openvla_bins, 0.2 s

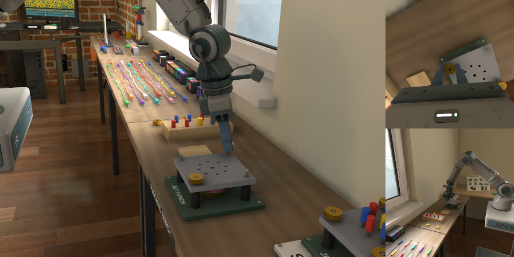R 78 32 867, 19 92 34, -5 35 -93, 27. Base. Camera 428, 2 -94 -35

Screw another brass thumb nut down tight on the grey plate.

128 133 130 128 128 128 0 128 128 128
